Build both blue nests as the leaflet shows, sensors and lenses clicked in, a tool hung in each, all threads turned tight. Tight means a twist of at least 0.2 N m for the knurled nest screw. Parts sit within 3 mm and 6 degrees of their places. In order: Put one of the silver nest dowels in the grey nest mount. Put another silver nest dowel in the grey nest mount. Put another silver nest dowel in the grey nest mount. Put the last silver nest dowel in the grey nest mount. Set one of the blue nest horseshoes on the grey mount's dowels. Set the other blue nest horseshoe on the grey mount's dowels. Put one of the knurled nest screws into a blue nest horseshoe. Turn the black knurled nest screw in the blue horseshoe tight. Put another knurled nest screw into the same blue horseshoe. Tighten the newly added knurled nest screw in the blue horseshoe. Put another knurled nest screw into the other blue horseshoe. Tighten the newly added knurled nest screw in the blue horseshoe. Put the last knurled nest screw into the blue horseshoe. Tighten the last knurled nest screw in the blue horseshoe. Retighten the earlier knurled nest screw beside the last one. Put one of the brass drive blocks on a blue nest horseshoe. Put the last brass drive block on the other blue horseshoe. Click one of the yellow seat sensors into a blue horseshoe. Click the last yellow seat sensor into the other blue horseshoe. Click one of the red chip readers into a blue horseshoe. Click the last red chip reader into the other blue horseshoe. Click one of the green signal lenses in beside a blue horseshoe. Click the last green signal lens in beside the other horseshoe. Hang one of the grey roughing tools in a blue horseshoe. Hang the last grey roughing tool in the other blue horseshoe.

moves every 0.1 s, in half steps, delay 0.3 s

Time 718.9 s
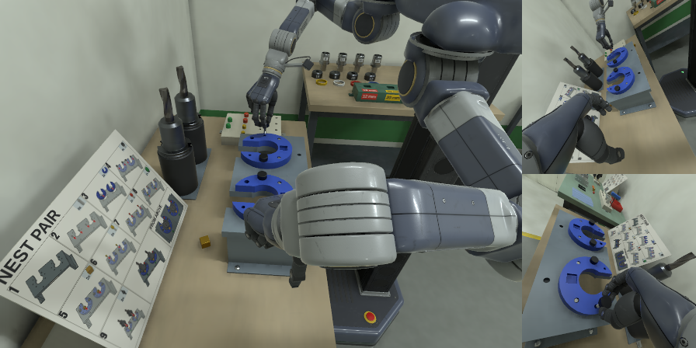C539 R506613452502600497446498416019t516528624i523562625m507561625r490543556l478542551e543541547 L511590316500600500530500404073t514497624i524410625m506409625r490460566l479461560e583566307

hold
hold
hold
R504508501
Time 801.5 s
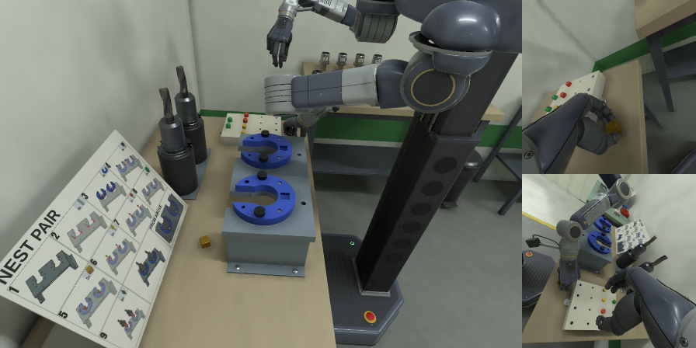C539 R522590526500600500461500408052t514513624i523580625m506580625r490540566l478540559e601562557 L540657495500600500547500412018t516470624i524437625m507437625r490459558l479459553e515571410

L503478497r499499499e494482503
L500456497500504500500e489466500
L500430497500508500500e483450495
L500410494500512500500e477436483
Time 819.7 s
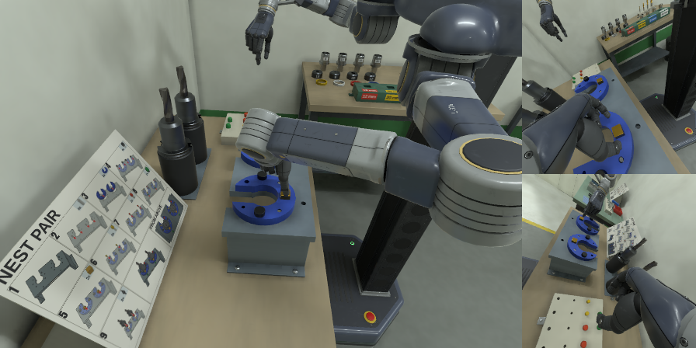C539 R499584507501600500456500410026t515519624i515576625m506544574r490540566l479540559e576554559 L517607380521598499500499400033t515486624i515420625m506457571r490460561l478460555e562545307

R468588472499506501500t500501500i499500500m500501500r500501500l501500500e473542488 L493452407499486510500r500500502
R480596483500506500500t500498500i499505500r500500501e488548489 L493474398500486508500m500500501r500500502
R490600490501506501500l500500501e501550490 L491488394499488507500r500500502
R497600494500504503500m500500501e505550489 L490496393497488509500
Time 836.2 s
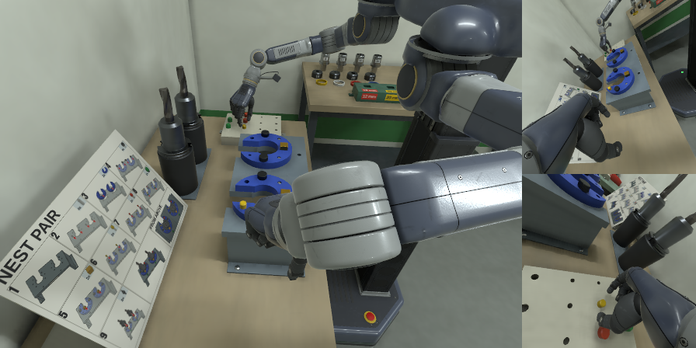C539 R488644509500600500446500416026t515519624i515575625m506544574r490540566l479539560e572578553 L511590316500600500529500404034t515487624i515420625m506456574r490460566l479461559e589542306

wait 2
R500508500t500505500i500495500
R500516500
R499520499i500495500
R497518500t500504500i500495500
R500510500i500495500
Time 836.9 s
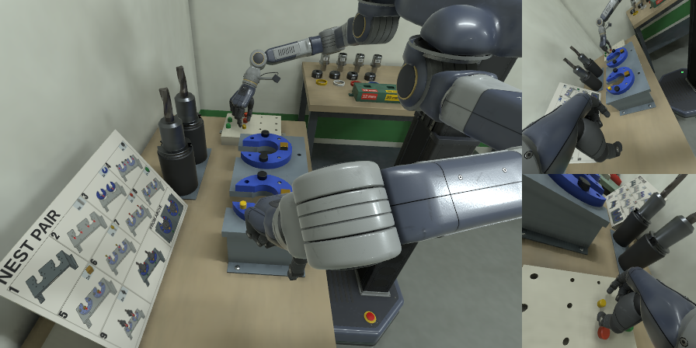C539 R487646509500600500446500416021t515522624i515571625m506544574r490540566l479539560e572579552 L511590316500600500529500404034t515487624i515420625m506456574r490460566l479461559e589542306

Rt500504500i500495500
Rt500504500i500495500
Rt499504500i500495500
Rt500504500i501495500
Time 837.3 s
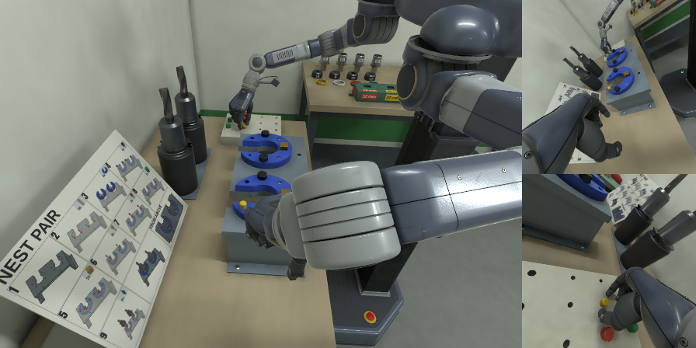C539 R487648509500600500446500416015t515526624i515567625m506544574r490540566l479539560e571580551 L511590316500600500529500404034t515487624i515420625m506456574r490460566l479461559e589542306

Rt500504500i501495500
Rt500504500i501495500
Rt500504500
Rt501507498i501492497m500500499l500500499
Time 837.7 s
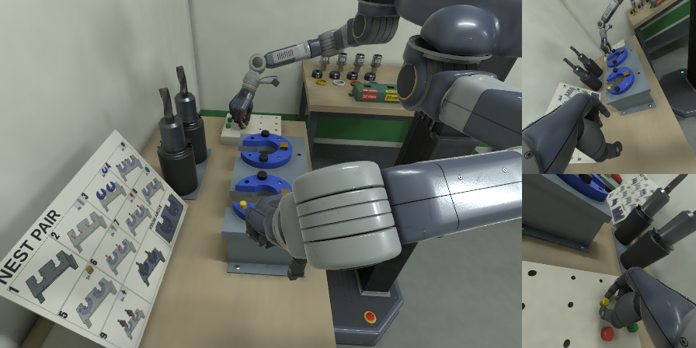C539 R487648509500600500446500416007t515530624i516561626m506544574r490540566l479539560e571580551 L511590316500600500529500404034t515487624i515420625m506456574r490460566l479461559e589542306

Rt501515495i502484494m500500497r500500497l501500497
Rt502522491i503478490
Rm500500497r500500497
Rt503522492i500477490m500500497r500500497l501501497
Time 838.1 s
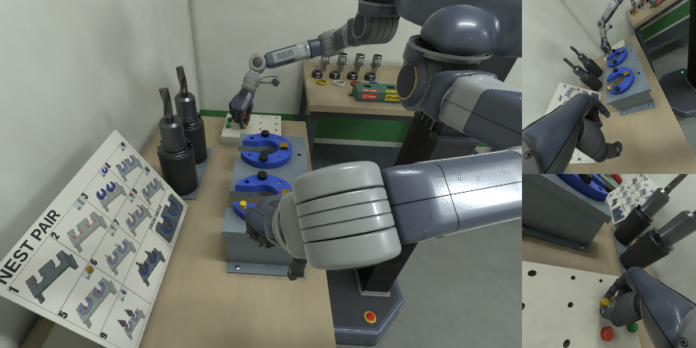C539 R487648509500600500446500416004t515532624i516558625m506544573r490540565l479539559e571580552 L511590316500600500529500404034t515487624i515420625m506456574r490460566l479461559e589542306

Rt509519493m500500497r500500497
Rt509516495i492485493m500500497r500500497
Ri496481491m500500497r500500497l500500498
Rt505509497i497488495m500500499r500500499l500500499
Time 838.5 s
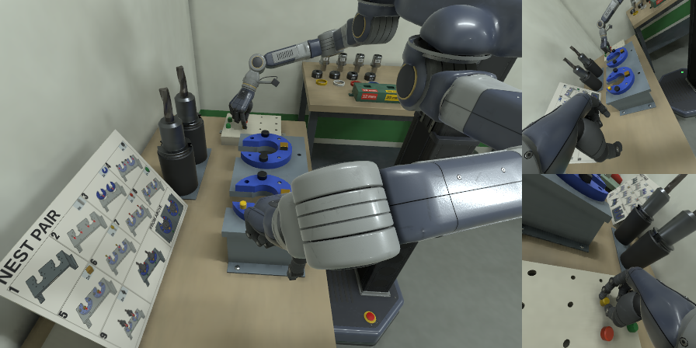C539 R487648509500600500446500416000t507537622i524555625m506544569r490540561l479540555e571580552 L511590316500600500529500404034t515487624i515420625m506456574r490460566l479461559e589542306

Rt500499500i499501500m500500502r500500501l500500501
Rt500499500i500502500
Rt500499500i501503500
Rt501497500i501503500
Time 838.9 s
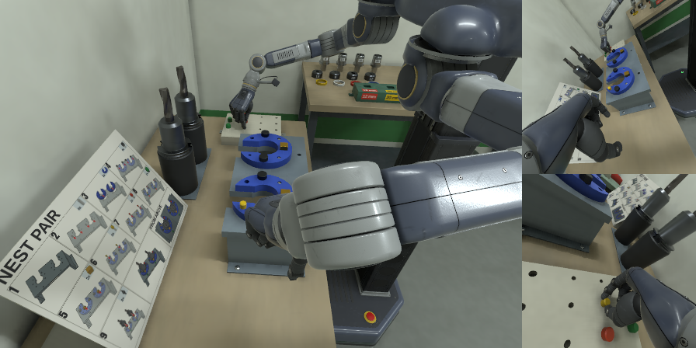C539 R487648509500600500446500416000t506535622i522555625m506544567r491540559l479540554e571580551 L511590316500600500529500404034t515487624i515420625m506456574r490460566l479461559e589542306

Rt503492500i500509500m500500501r500500502l500500501
Rt506489501i496512500m500500503r500500503l500500502
Rt506492501i494510500m500500504r499501503l500499504
Rt505496501r499500503l500499503
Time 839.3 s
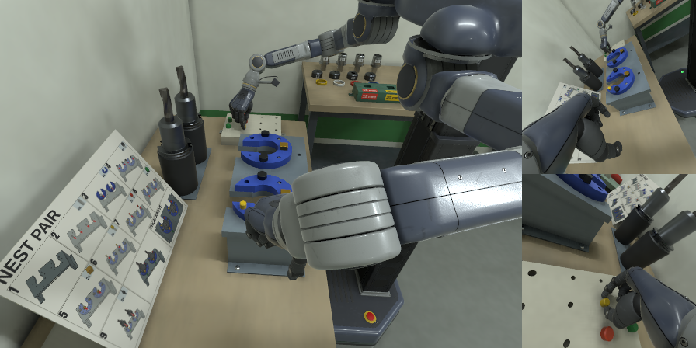C539 R487648509500600500446500416006t507532623i524560625m506544569r491540561l479540555e571580551 L511590316500600500529500404034t515487624i515420625m506456574r490460566l479461559e589542306

Ri496501500m500500502l500500502
Rt502499501i497500500r500500502l500500501
Ri497500500
hold
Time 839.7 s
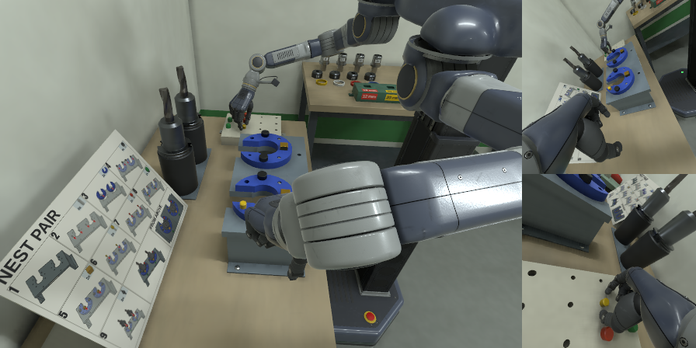C539 R487648509500600500446500416018t513524624i518570625m506544573r490540565l479539558e571580552 L511590316500600500529500404034t515487624i515420625m506456574r490460566l479461559e589542306

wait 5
Rt501506500i500495500
R501498501
Ri500495500
Rt500505500i500495500
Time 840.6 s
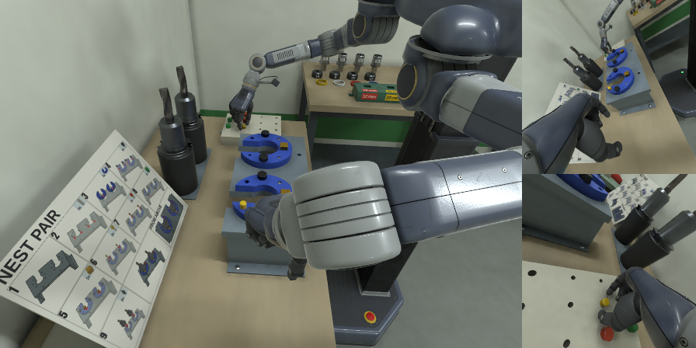C539 R487648509500600500446500416018t515524625i515569625m506544574r490540566l478539559e571580551 L511590316500600500529500404034t515487624i515420625m506456574r490460566l479461559e589542306

Ri500495500
Rt500504500i501494500
Rt500505500i501494500
Rt500505500i501494500
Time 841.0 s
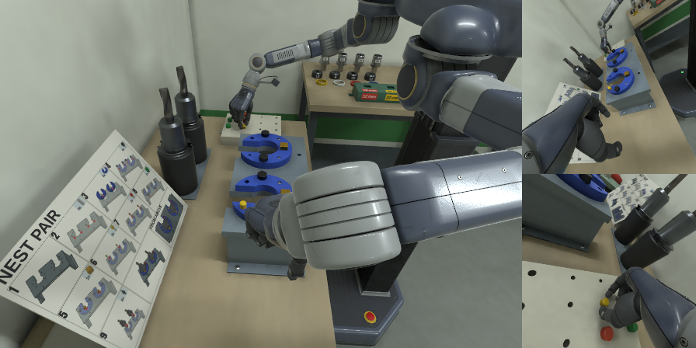C539 R487648509500600500446500416008t515531625i515563626m507544574r490540566l478539559e571580552 L511590316500600500529500404034t515487624i515420625m506456574r490460566l479461559e589542306

Rt500505498i500495498
Rt501510496i502490496m500500497r500500497l501501498
Rt501515495i502486494
Rm500500497r500500497l501501497
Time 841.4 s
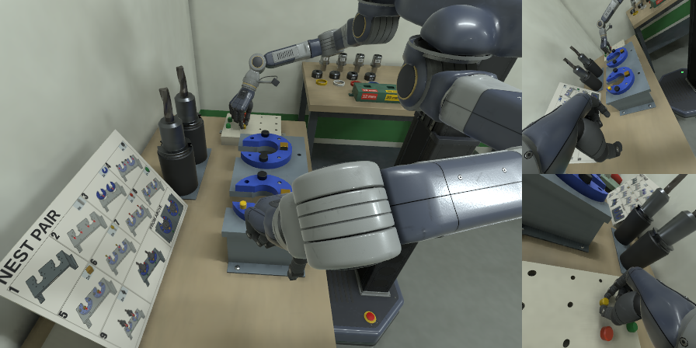C539 R487648509500600500446500416005t515532625i516560626m506544574r490540566l478539559e571580552 L511590316500600500529500404034t515487624i515420625m506456574r490460566l479461559e589542306

Rm500500497r500500497
Rm500500497l500500498
Rm500500497r500500497l500500498
hold
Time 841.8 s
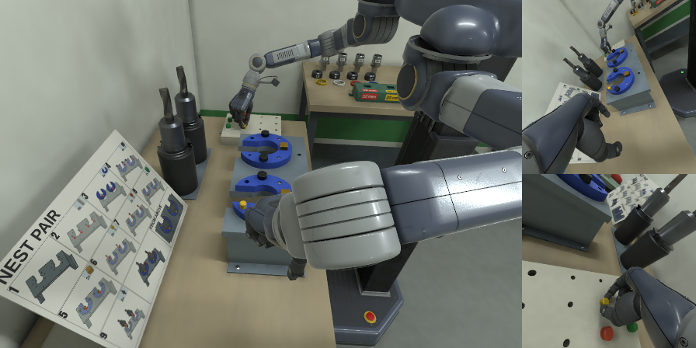C539 R487648509500600500446500416003t515533624i516559625m507544570r490540562l479540556e571580552 L511590316500600500529500404034t515487624i515420625m506456574r490460566l479461559e589542306

Rm500500497r500501497l500501498
hold
hold
Rt502514495m500500497r500501498l500501498
hold
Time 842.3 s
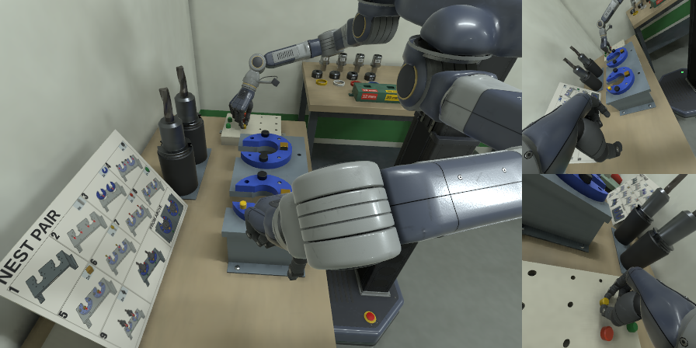C539 R487648509500600500446500416003t515533624i516559625m507544566r490541559l478541554e571580552 L511590316500600500529500404034t515487624i515420625m506456574r490460566l479461559e589542306

hold
Rm500501499r500501499l500500499
hold
hold
R501486501
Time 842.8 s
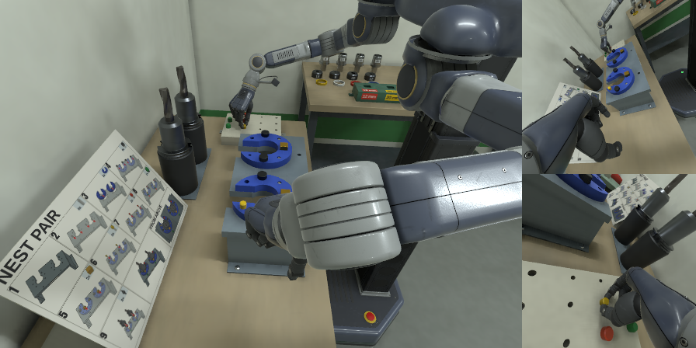C539 R487648509500600500446500416003t515534624i516559625m507545563r490542556l478542551e571580552 L511590316500600500529500404034t515487624i515420625m506456574r490460566l479461559e589542306

R501470501
R501446499e499468513
R503424497e497456517
R503408491e497452517
R504402482e492450514
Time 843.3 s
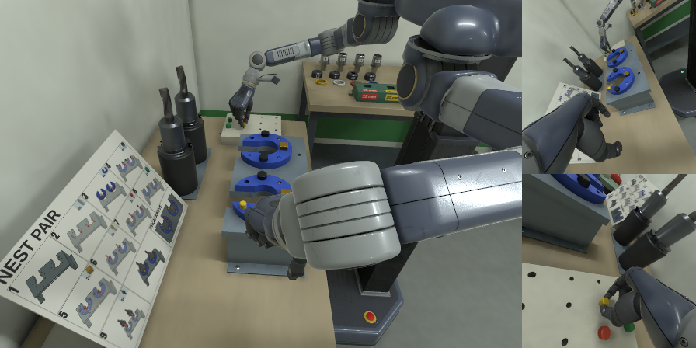C539 R487644509500600500446500416004t515534624i516559625m507545563r490542556l478542551e571576553 L511590316500600500529500404034t515487624i515420625m506456574r490460566l479461559e589542306

R506406467e489450512
R506414450e482454507
R509426433e475458503
R510442421e467462499
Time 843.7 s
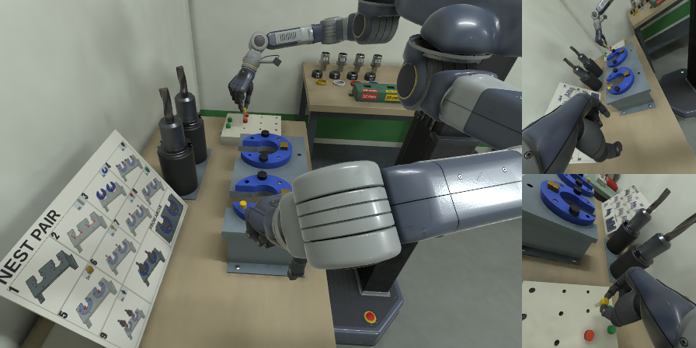C539 R487626507500600500446500416004t515534624i516559625m507545563r490542556l478542551e571568556 L511590316500600500529500404034t515487624i515420625m506456574r490460566l479461559e589542306

R510460409e455466492
R511474402e446472487
R512488401e439478480
R511496399e436486474
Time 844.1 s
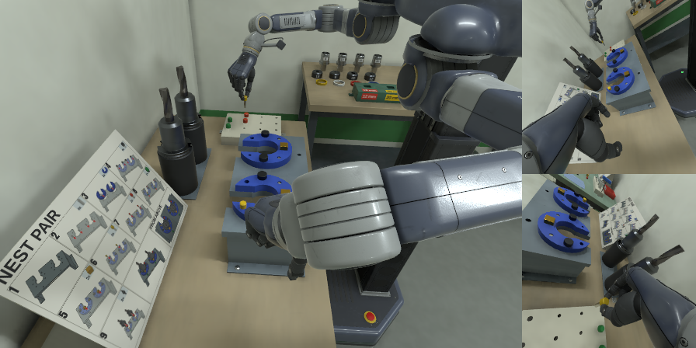C539 R489609490500600500446500416004t515534624i516559625m507545563r490542556l478542551e563556556 L511590316500600500529500404034t515487624i515420625m506456574r490460566l479461559e589542306

R511498399e432482470
R514500399
R514500399
R511496399
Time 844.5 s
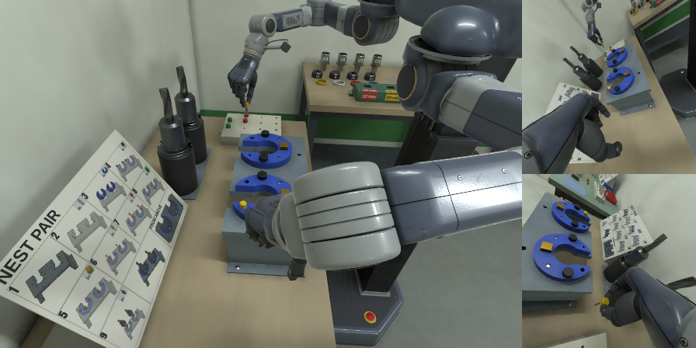C539 R491606468500600500446500416004t515534624i516559625m507545563r490542556l478542551e549551551 L511589316500600500529500404034t515487624i515420625m506456574r490460566l479461559e589542306

R512498401e427488438
R512500401e428486428
R511502408
R510504421
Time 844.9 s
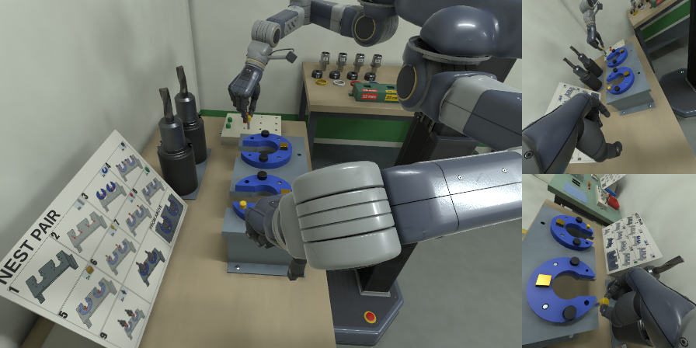C539 R493606448500600500446500416004t515534624i516559625m507545563r490542556l478542551e536550542 L511590316500600500529500404034t515487624i515420625m506456574r490460566l479461559e589542306

R508512452
R504518484
R504514501
hold
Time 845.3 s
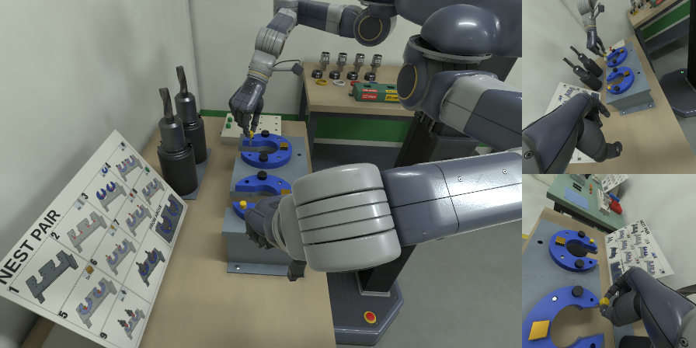C539 R495607425500600500446500416004t515534624i516559625m507545563r490542556l478542551e521549525 L511590316500600500529500404034t515487624i515420625m506456574r490460566l479461559e589542306

hold
hold
hold
R501498501
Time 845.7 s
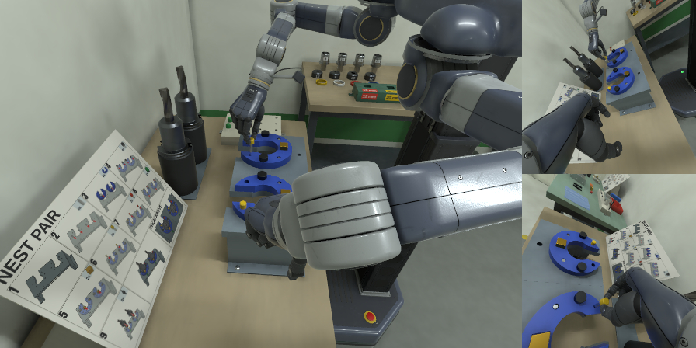C539 R496610425500600500446500416004t515534624i516559625m507545563r490542556l478542551e521551525 L511590316500600500529500404034t515487624i515420625m506456574r490460566l479461559e589542306

hold
hold
hold
R500504503499500501500
R497508503496500504500
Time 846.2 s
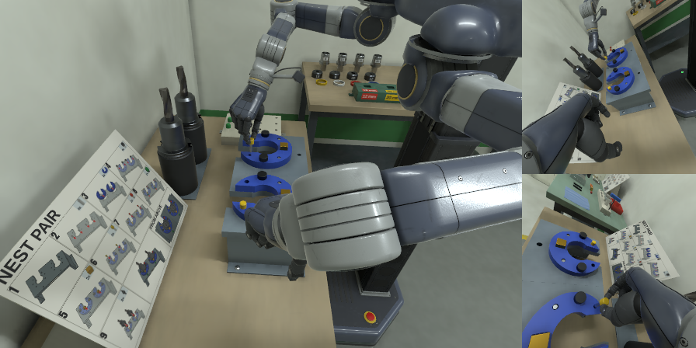C539 R496610425500600500446500416004t515534624i516559625m507545563r490542556l478542551e521551525 L511590316500600500529500404034t515487624i515420625m506456574r490460566l479461559e589542306

R499508504
R501510504
R503510503e499500496
R501510501
R501510501
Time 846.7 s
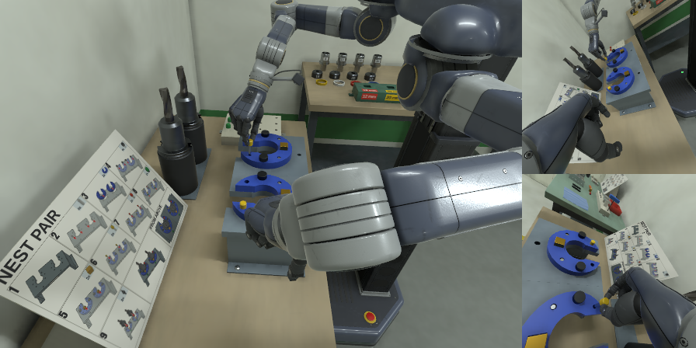C539 R495611425498600498446497416004t515534624i516559625m507545563r490542556l478542551e522553526 L511590316500600500529500404034t515487624i515420625m506456574r490460566l479461559e589542306

R501512501
hold
hold
hold
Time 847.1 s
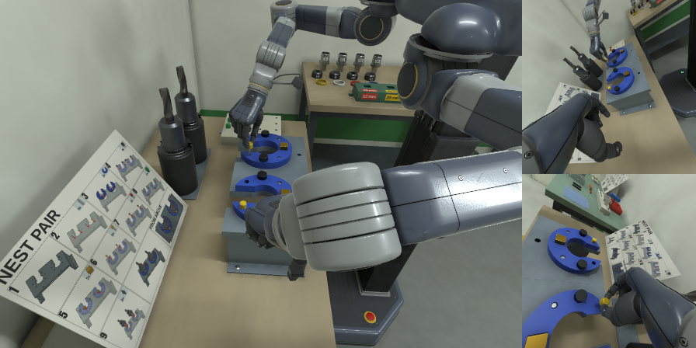C539 R495614425498600498446498416004t515534624i516559625m507545563r490542556l478542551e522554525 L511590316500600500529500404034t515487624i515420625m506456574r490460566l479461559e589542306

R503508503t502523491i504477490m500500501l501500501
R503518503t504534484i507466482
R501524501t505536482i507464480
R501524501i505464479
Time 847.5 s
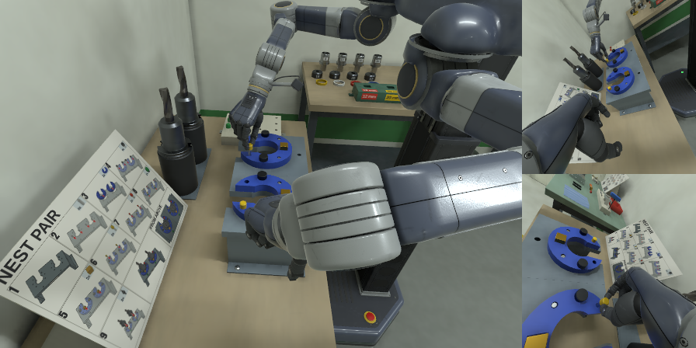C539 R495615425498600498446497416004t515534624i516559625m507545563r490542556l478542551e522554525 L511590316500600500529500404034t515487624i515420625m506456574r490460566l479461559e589542306

R503520503t508536482m500500499l500500499
R503516503i507465480r499501499
R503516503
R500520503
